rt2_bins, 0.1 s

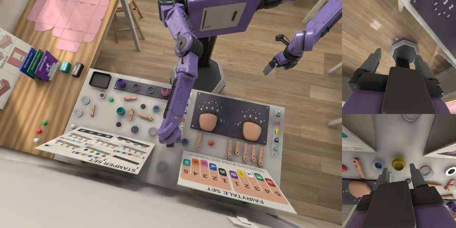R 651 -330 68, 0 0 -100, -11 -99 0, 58. L 400 228 165, 0 0 -100, 13 -99 0, 94. Base. Camera 793 -324 984, -29 2 -96, 14 99 -3

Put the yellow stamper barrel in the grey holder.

0 129 128 122 128 128 128 97 128 128 128 128 128 128 0 128 128 128
